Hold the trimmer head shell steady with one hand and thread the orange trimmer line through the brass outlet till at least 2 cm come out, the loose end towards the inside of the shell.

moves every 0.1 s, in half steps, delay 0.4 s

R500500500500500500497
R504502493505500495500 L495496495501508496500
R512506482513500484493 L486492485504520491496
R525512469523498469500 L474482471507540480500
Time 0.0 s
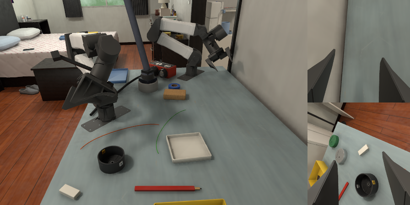C529 R437564370477549416441562552075 L584585487534559427417556507075

R539522457533498450494 L462472458511560468497
R549534450539498436500 L457468451510574458500
R555544449545496425494 L454466450510582450497
R558550454547496418500 L454470450507586447500
R560556462551496415495 L455472452504588443497
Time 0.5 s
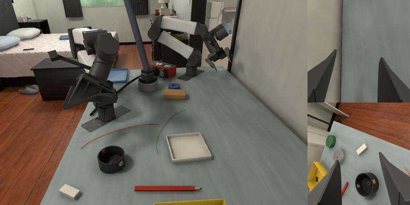C529 R437565367477559422447559561059 L581584484525560424421558520068

R565558471550496413500 L455476452502590444500
R564560475550498411495 L455476452498592443497
R562564478550498411500 L454480450494592444500
R562566478549500409495 L452484450492592444497
R564566475547500410500 L452488448490592445500
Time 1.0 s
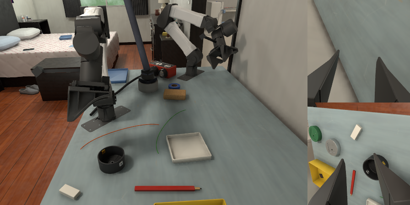C529 R442572357502582443474556579048 L571578474499561421458572556062

R566568475547502410497 L453492446486592446497
R563564474542502413500 L453498444486590446500
R560558476537504420500 L452506442485590448496
R553546480528504433500 L450512441485590448500
R543534483522502447500 L449518439483590449497
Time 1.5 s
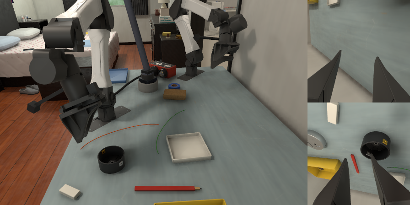C529 R448586351541586469500534594035 L562574463474562426514578561053

R534520487513502462500 L446522435481590449500
L445526429479590450497
L442532426477590450500
L437536423476590453496
L433540422474590453500
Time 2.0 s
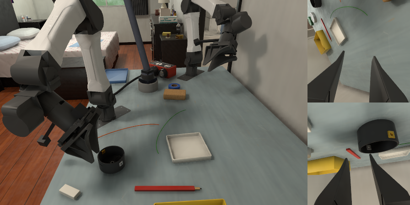C529 R454597347570570485512510599035 L551574450454566440562572531046

L428544421472590455497
L424550420470590456500
L418556422470590456496
L413562425468590456500
L407568427466590457496
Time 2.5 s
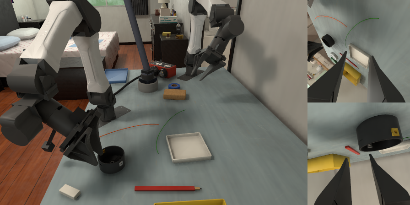C529 R456597347573566485512509599035 L537579434443571458582554480036

L404574430466590457500
L402578432464590457497
L408578439465586459500
L417576451467578461500
L433566463473566466500
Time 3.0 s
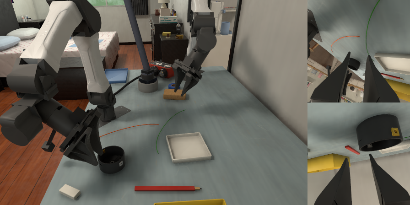C529 R456597347573566485512509599035 L517589418442577474567527431028

L450556474477554473500
L469540483484538479500
hold
L499514496
hold
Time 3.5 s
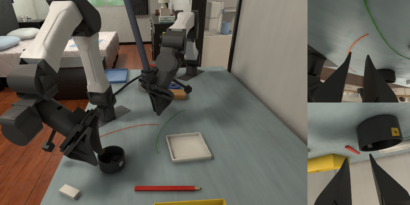C529 R456597347573566485513509599035 L498601407448584483532500405025

L506506500499504494500
R510500499 L499508502501504496500
R520504499499498496500 L487510505504502499500
R529512499 L477516506506502500500
R532518496497498497500 L469520508507502502500
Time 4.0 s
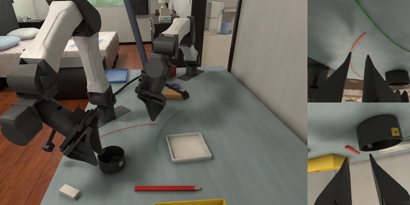C529 R456597347573566485512509599035 L496603406450585484523495403025

R529526493 L469528510509500504500
R522532488 L476532510
R515534488 L482534509
R507532488 L487530505
R503526487 L490526501
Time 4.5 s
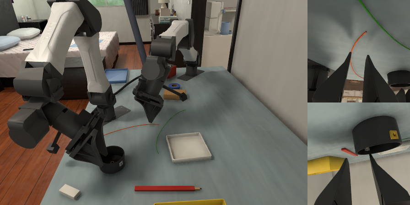C529 R460599348574566487510508599035 L493605406450585485521495402025

R501520487 L491520496
L493520496
hold
R502502493
hold
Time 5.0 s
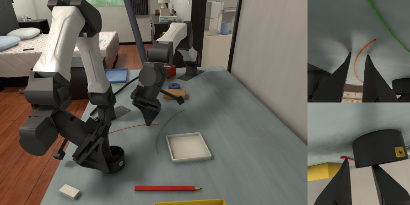C529 R462605348574566487510509599035 L491609408450586488521499402025

R503500497500502498465 L493518496500500502475
hold
hold
hold
hold
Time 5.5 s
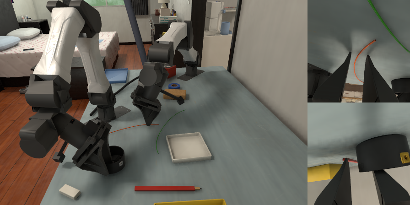C529 R462607347574566486510510599029 L491610408449585489522500402021

R501494498 L497502482
R502482500 L500478485
R502462501 L506448499
R502442501 L516418521
R504444507 L519416534
L517440533
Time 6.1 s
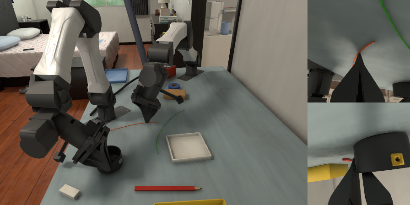C529 R462606347574565485511510599007 L490610410448585491522503402000

R504480516
hold
hold
R503496505
hold
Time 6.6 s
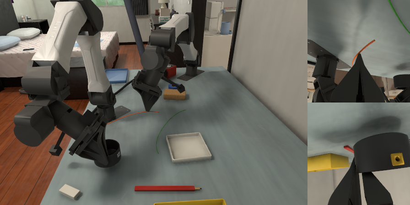C529 R462598346574565484511512599007 L492597412448584487522499402000

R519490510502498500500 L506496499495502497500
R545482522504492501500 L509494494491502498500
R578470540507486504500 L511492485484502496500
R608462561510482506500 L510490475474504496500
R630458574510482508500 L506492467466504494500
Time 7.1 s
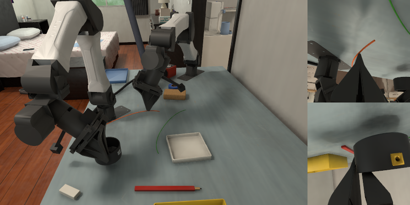C529 R463598347574565485510511599007 L492598413448585488522500402000

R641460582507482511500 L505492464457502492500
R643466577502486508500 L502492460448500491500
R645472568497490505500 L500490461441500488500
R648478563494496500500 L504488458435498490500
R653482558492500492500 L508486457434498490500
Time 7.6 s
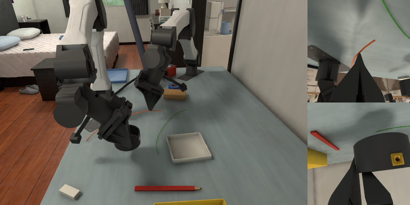C529 R484590358574567498493510599003 L495598413451585483521492403000

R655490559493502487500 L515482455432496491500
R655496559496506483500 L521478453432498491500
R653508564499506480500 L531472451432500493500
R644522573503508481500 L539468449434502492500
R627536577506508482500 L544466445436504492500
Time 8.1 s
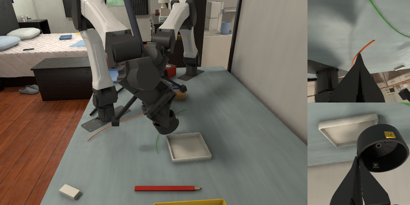C529 R513587376573567508478512597003 L496601414457581461519466408000

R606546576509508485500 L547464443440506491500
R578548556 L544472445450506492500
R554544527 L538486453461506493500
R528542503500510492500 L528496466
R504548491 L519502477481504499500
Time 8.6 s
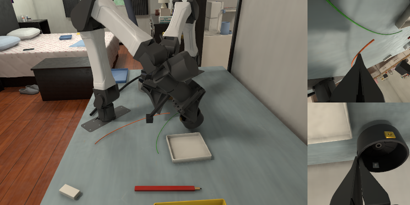C529 R536595394576564514475509596003 L504602410461569439516440422000

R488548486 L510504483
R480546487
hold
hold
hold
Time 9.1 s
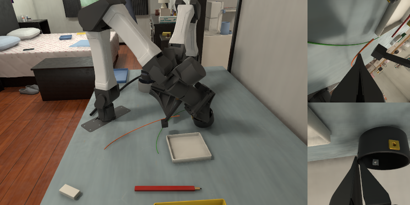C529 R545598399584553515477508597004 L511603406462561430513429431000

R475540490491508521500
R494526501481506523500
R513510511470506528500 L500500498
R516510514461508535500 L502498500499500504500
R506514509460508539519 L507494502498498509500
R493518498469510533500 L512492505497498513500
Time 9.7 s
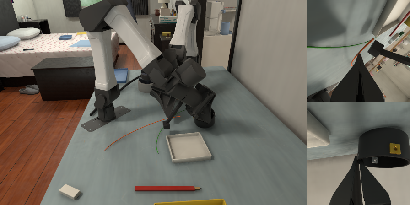C529 R546598400584551516477508597004 L511603405462559429513428432000

R484520487 L517490508496496517500
R482526486495502520500 L520486507497496521500
R491524490506492515500 L522484507496496524500
R499524496517484510500 L522482505496496526500
R503522505522476507500 L520484505496496526500
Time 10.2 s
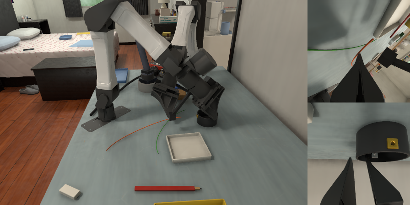C529 R552597404578563506476521595023 L512604406461559429514428432000

R503522512524474506500 L514484505496496524500
R502518516524474506478 L509484504495498522500
R500514515
R495510514
R493510512 L493486496
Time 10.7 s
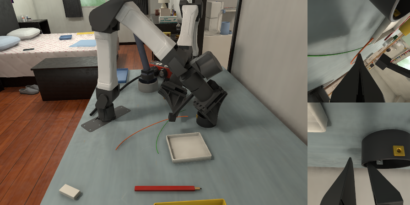C529 R552601401572568509472517595023 L519603408458555428526431433000

R492510510503492503500
R492510508
hold
hold
hold
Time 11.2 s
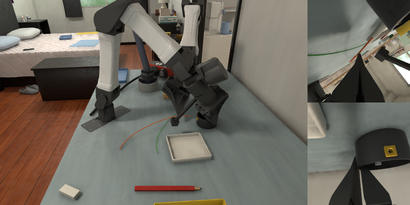C529 R553602402571567521464509593005 L520602408455551427531432433000

R489508507503506505500 L501498496500496498500
R485508508505514503500 L505504495503492495500
R484506508507526502500 L512506491504486491500
R481508507507534504500 L518512491505484488500
R483508504507538504500 L521516495508484490500
R484508500507536504500 L522516497508484490500
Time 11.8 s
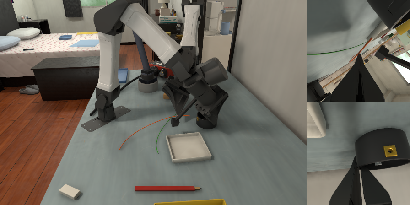C529 R553602402571567521464509593005 L520602408455551427531432434000

hold
R487510497
hold
hold
hold
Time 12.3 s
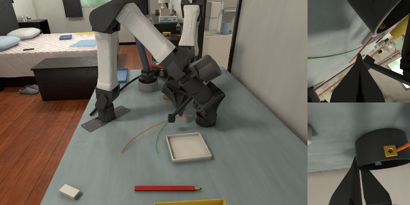C529 R551601404575565511480507598005 L522602406463554424531430435000

L507508502502498500500
L511508501500500500500
L515510502
L513508501498502500500
L508502498
hold
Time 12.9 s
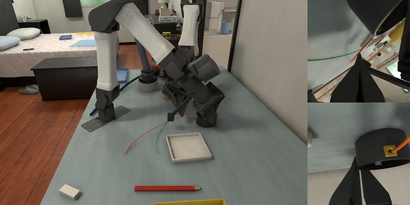C529 R551601403575565509483506598005 L523603406465555424532431435000

hold
hold
L503498495495502495500
L507498494494502493500
L509498494496500491500
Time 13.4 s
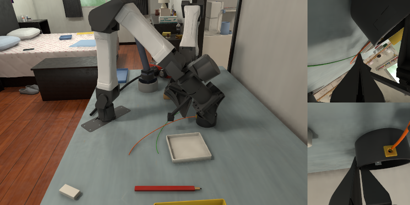C529 R551601403575565509484506598005 L525604407466555424532431435000

L509498494
L509498496
L509498496497498495500
hold
hold
hold
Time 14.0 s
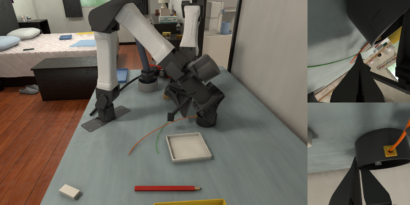C529 R551601403575565509484506598005 L526604406466555423530429436000

hold
L507494496496502499500
L514490497
L522488498494504501500
L525486500
L525488500
L522490498
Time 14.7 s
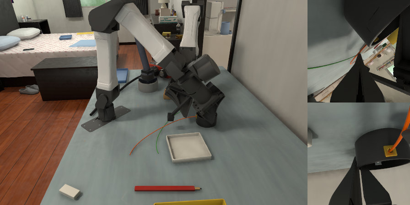C529 R551601403575565509484506598005 L527604406468555423530429437000

L518490497
L512490497
L505490497496504499500
hold
hold
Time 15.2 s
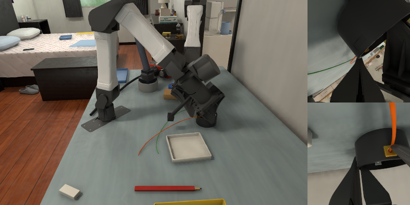C529 R551601403575565509484506598005 L533604407467554423531429437000

L499492496496502499521
hold
hold
L500498502
L501494506
L505484513
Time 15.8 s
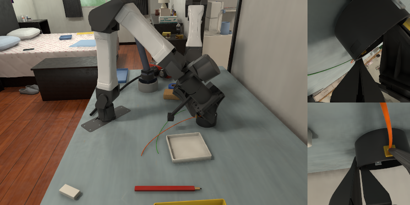C529 R551601403575565509484506598005 L534603406467554422530428437013

L511466528
L520444546
R489510499500502506500 L525428560
L525424566
L520450563
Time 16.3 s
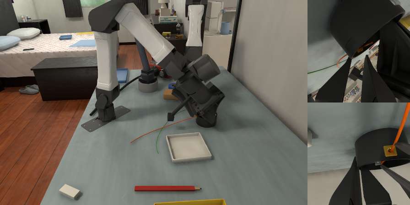C529 R551601403575565509484506599005 L534602406466552422530427439021

L512478548510504498500
hold
L499514521
hold
R491510498500502506514
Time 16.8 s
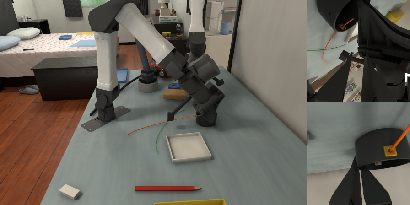C529 R551601404575565509484505599005 L539586415467549419531425442021

R493508498
R493498498
R493480498
R486458493
R472434487
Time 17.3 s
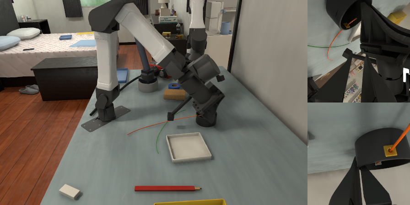C529 R551601404575565509484504599019 L539587418467552421531427439021

R450426474497500505500
R423434458
R415456460499496511500
R430482477
hold
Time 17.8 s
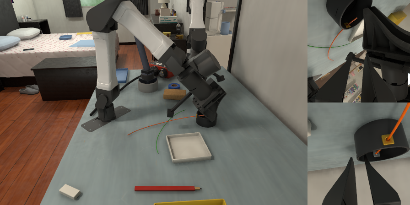C529 R551596403576565508485505599019 L539587418467552421531427439021

hold
hold
hold
hold
hold
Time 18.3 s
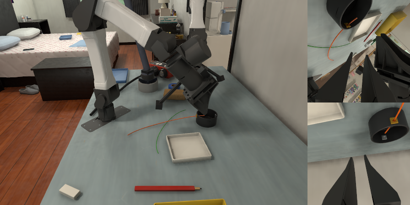C529 R540586395575566505487507599019 L539587418467552421531427439021

R497498505500498500500
hold
hold
hold
hold
hold
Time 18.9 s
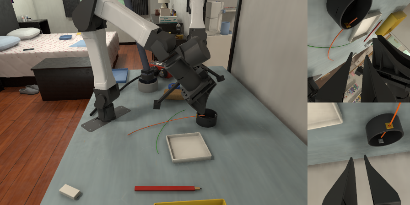C529 R539586395573568507485506599019 L539587418467552421531427439021

hold
hold
hold
hold
hold
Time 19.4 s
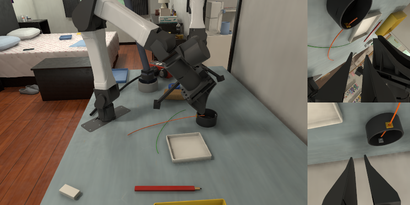C529 R539586396574567507485506599019 L539587418467552421531427439021

hold
hold
hold
hold
hold
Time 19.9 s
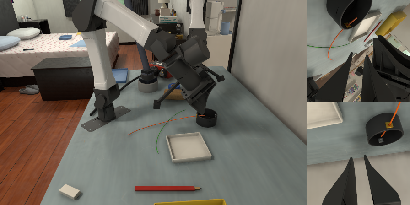C529 R539586396574567507485506599019 L539587418467552421531427439021

done
